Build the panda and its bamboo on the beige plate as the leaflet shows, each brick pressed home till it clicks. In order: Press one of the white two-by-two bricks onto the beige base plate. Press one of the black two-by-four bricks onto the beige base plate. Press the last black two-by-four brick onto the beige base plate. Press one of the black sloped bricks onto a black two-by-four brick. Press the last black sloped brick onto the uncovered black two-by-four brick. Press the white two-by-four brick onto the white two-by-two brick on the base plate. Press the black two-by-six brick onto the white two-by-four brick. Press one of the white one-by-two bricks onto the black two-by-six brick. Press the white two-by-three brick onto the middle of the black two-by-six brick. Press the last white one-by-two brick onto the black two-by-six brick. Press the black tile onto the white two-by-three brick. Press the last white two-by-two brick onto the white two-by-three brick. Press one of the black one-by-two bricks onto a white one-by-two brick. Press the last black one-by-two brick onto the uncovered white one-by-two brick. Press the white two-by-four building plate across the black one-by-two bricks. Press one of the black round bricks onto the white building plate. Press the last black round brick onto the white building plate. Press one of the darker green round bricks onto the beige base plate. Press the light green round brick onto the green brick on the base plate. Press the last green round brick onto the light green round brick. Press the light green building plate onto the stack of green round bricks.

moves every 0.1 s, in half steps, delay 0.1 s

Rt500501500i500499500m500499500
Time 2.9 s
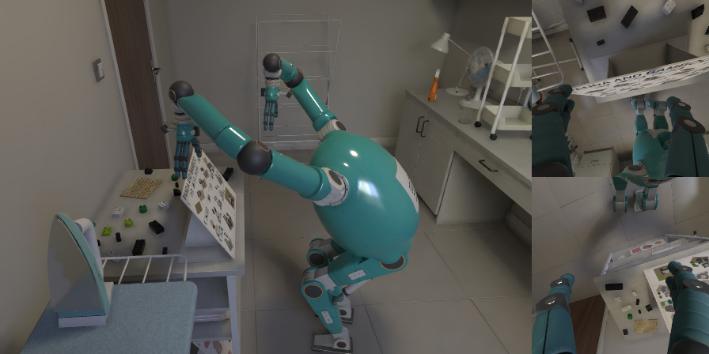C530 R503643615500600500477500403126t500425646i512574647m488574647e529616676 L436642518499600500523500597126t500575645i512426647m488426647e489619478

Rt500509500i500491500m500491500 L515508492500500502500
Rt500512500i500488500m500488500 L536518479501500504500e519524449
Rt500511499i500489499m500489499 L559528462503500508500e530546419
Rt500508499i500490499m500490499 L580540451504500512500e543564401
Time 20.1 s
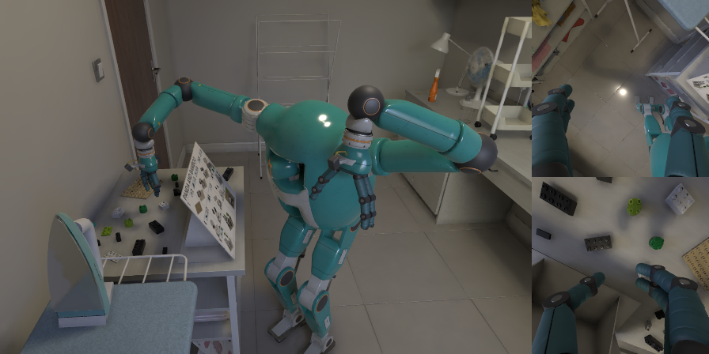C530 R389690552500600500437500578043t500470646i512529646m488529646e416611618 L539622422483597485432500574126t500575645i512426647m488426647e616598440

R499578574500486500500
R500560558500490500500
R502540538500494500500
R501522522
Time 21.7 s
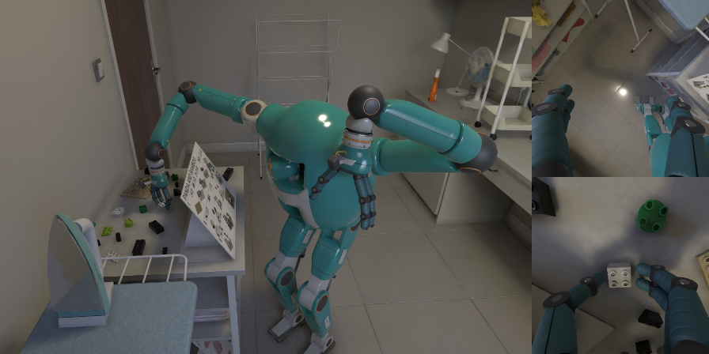C530 R389717571500600500429500570043t500470646i512529646m488529646e418616624 L539622422483597484432500574126t500575645i512426647m488426647e616598440

hold
Rt500505500i500496500m500496500
Rt500513500i500488500m500488500
Rt500513500
Rt500502499i500499500m500499500
Rt500508496i500495498m500495498
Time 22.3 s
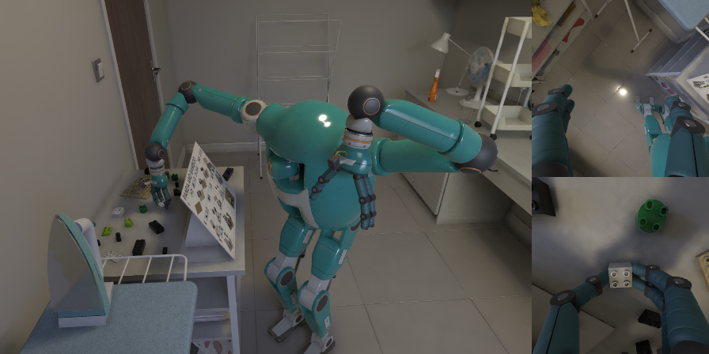C530 R389717571500600500429500570028t500477647i512523647m488523647e418616624 L539622422483597484432500574126t500575645i512426647m488426647e616598440

Rt500517492i500488495m500488495
R498498502t500523490i500483493m500483493
R490484510500502500500t500521491i500483494m500483494
R477470523500510500500t500522491i500482494m500482494
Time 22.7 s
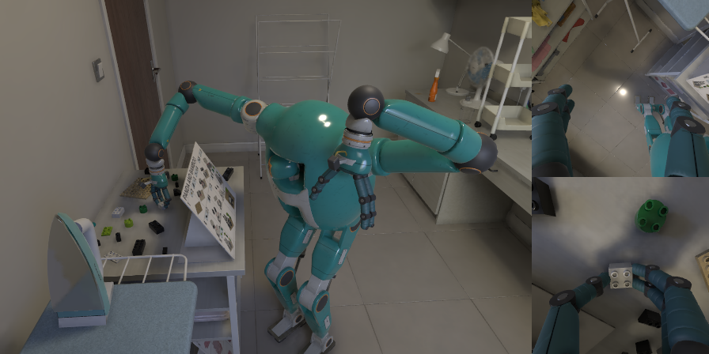C530 R389716572500600500429500570026t500479645i512522646m488522646e419615625 L539622422483597484432500574126t500575645i512426647m488426647e616598440

R456472544500530500500i500483494
R437484561500548498500m500483494
R431492567500562498500
R433494563500566500500
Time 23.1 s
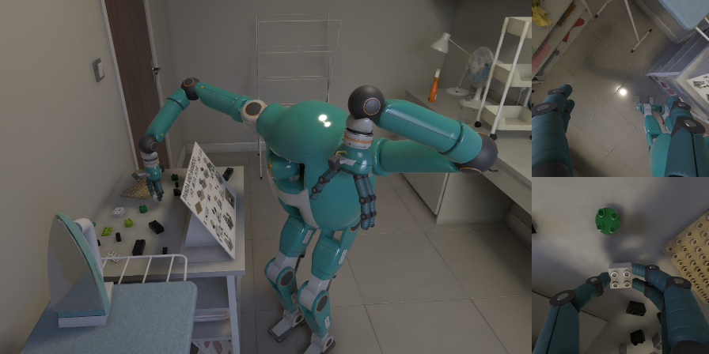C530 R380712580500600500444500583026t500479645i512522646m488522646e421613628 L539622422483597484432500574126t500575645i512426647m488426647e616598440

R435496563502568500500
R435498563502568500500e494506490
R433498563500562500500e489508484
R433498561500554502500
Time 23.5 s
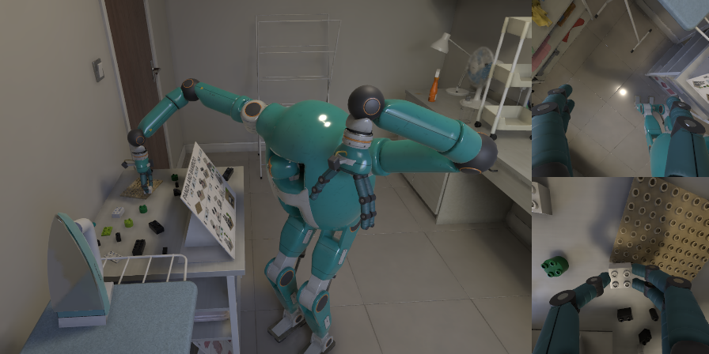C530 R366711594501600500492500600026t500479645i512522646m488522646e420615627 L539622422483597484432500574126t500575645i512426647m488426647e616598440

R450504548500538502500
R469510531500520500500
R483508517502508500500
R492504506
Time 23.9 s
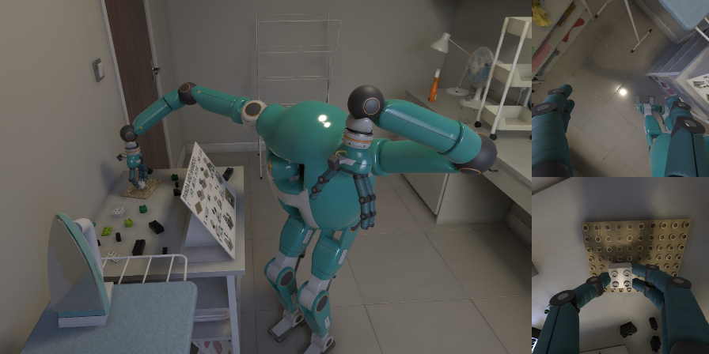C530 R355711605500600499521500598026t500479645i512522646m488522646e418618624 L539622422483597484432500574126t500575645i512426647m488426647e616598440

R496502502
R500502500500500502500
R500500500
hold
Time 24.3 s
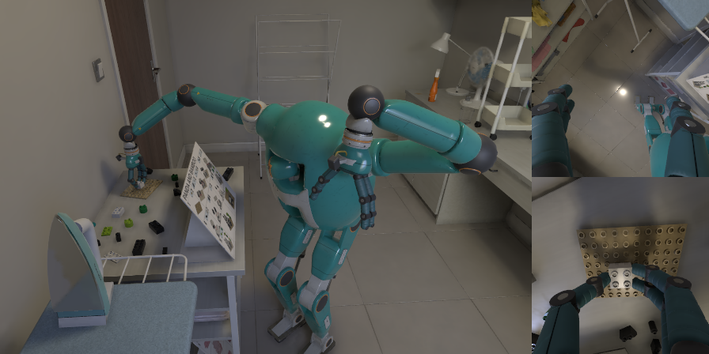C530 R354712606500600500522500597026t500479645i512522646m488522646e417619623 L539622422483597484432500574126t500575645i512426647m488426647e616598440

hold
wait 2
R498502502502500500500
R496504504506500500500
R498506502
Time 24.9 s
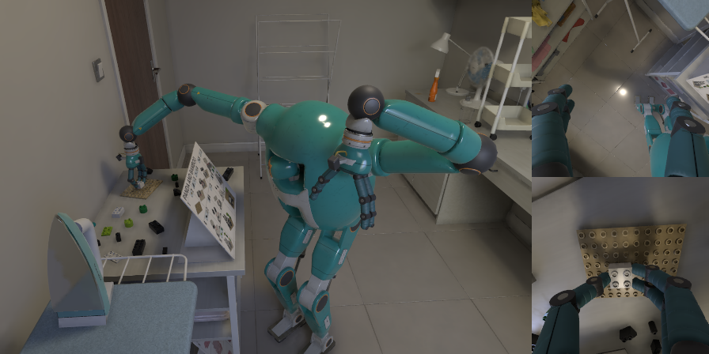C530 R354712606500600501522499597026t500479645i512522646m488522646e417619623 L539622422483597484432500574126t500575645i512426647m488426647e616598440

R500506498
R500508500
R500508500
R500508500
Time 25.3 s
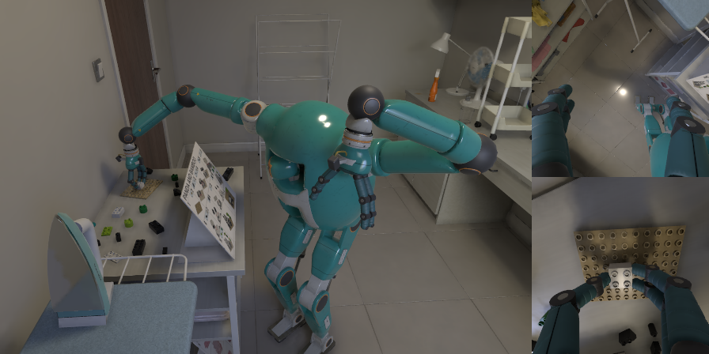C530 R354713606500600503522497597026t500479645i512522646m488522646e416620622 L539622422483597484432500574126t500575645i512426647m488426647e616598440

R500510500
R500512500
R502516500
R500524500
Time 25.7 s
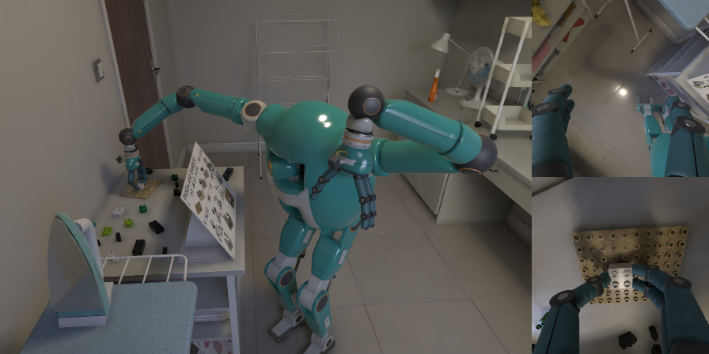C530 R353714606500600503522497597026t500479645i512522646m488522646e416620622 L539622422483597484432500574126t500575645i512426647m488426647e616598440

R502530500
R502530502
R502528502
R502522502
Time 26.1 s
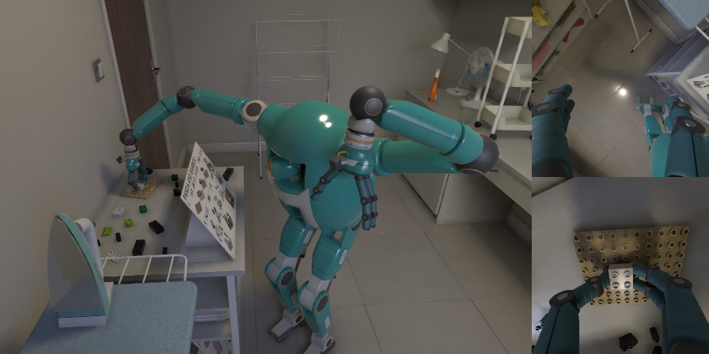C530 R353715606499600503523498597025t500480644i512522645m488522645e416621622 L540622422483597485432500574126t500575645i512426647m488426647e616598440

R502514502
hold
hold
hold
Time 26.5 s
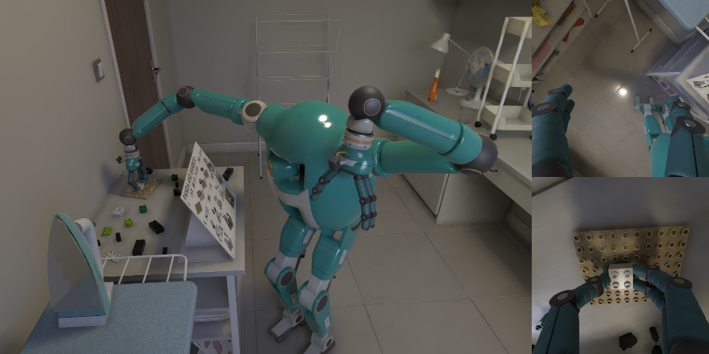C530 R353715606499600503522498597025t500480644i512522645m488522645e416621622 L539622422483597485432500574126t500575645i512426647m488426647e616598440

hold
R500506500t500516494i500487497m500487497
R500500500500500500500t500506498i500495499m500495499
R500500500t500499500i500501500m500501500
R500500500t500498500i500502500m500502500
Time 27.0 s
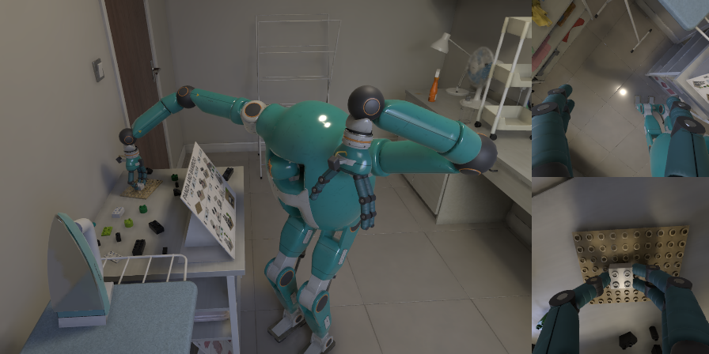C530 R353714606499600503523498597028t500478644i512523646m488523646e416620622 L539622422483597484432500574126t500575645i512426647m488426647e616598439

hold
hold
R500498500
hold
R500498500
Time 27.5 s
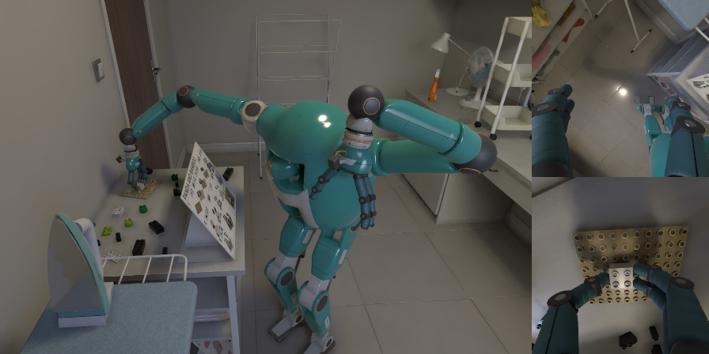C530 R353714606499600503522498597031t500477644i512525646m488525646e416620622 L539622422483597484432500574126t500575645i512426647m488426647e616598440

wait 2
Rt500503501i500493501m500493501
Ri500491501m500491501
Rt500502500i500499500m500499500
Rt500512495i500495497m500495497
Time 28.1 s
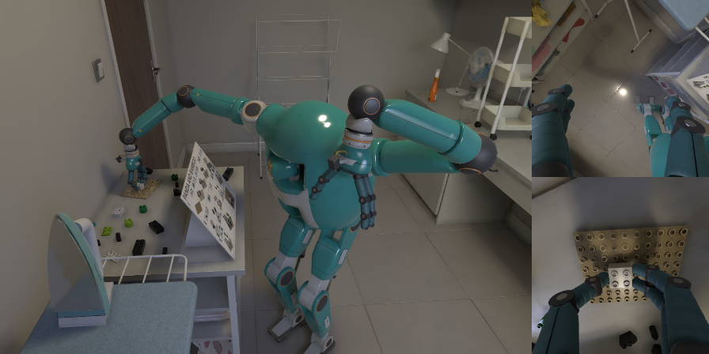C530 R353714606499600503522498597028t500476646i512521648m488521647e417620622 L539622422483597484432500574126t500575645i512426647m488426647e616598440

Rt500521491i500489495m500489495
Rt500522490i500485494m500485494
Rt500522491i500482494m500482494
hold
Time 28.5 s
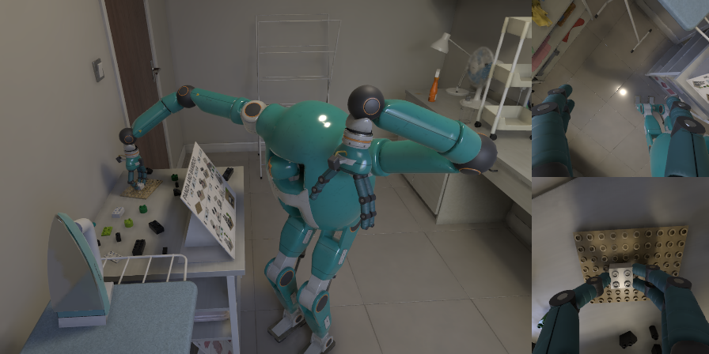C530 R353714606499600503522498597026t500480644i512523646m488523646e417620622 L539622422483597484432500574126t500575645i512426647m488426647e616598440

hold
R500498500
hold
R500498500504500500500
R500500500506500500500
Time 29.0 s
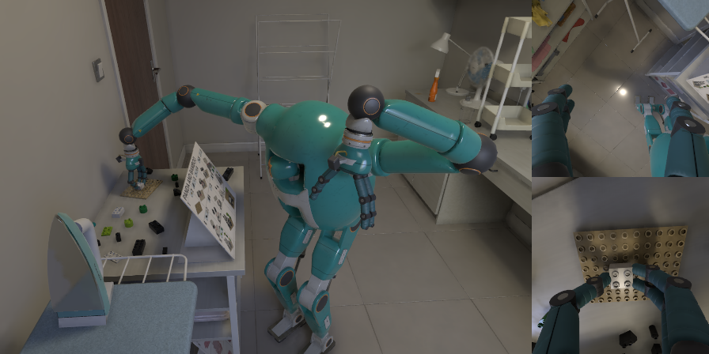C530 R353714606499600504523497597026t500480644i512523646m488523646e416620622 L539622422483597484432500574126t500575645i512426647m488426647e616598440

hold
hold
R500504500
R500508500
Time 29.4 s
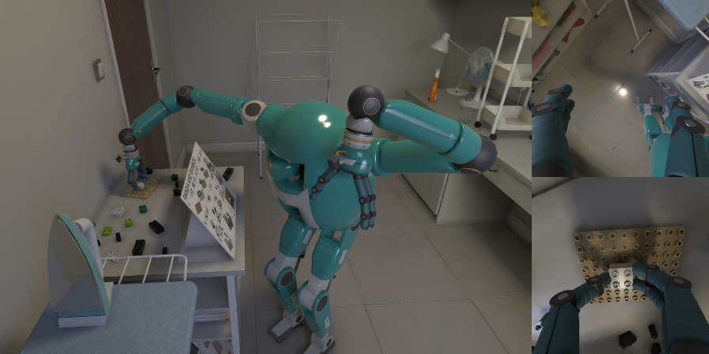C530 R353714606499600505522495597026t500480644i512523646m488523646e416620622 L539622422483597484432500574126t500575645i512426647m488426647e616598440

R500512500
R502516500
R502522500
R502528500
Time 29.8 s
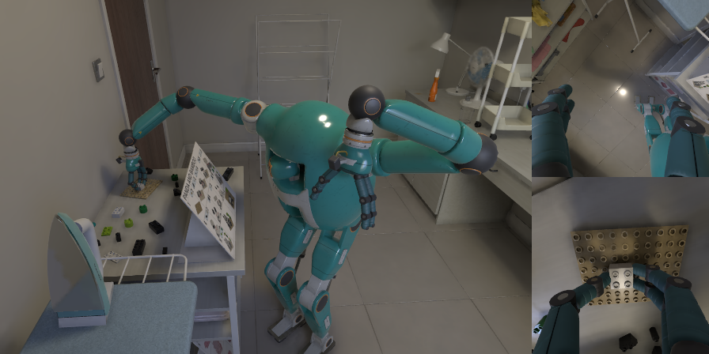C530 R353716606499600505523495597025t500480644i512522646m488522646e416621621 L540622422483597485432500574126t500575645i512426647m488426647e616598440

R502524500
R502522500
R500514500
R502506500
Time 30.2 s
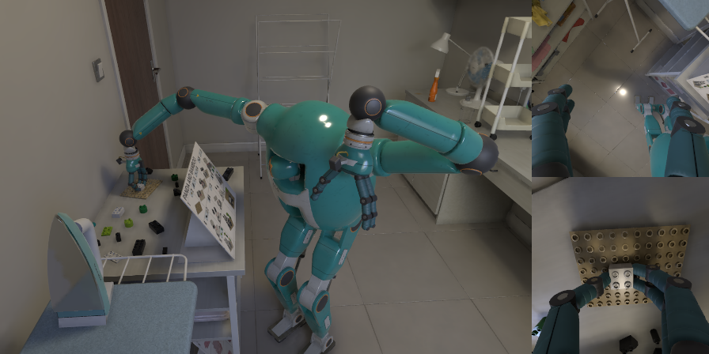C530 R353716606499600505523495597025t500480644i512522646m488522646e416621621 L540622422483597485432500574126t500575645i512426647m488426647e616598440

R502506500
hold
hold
hold
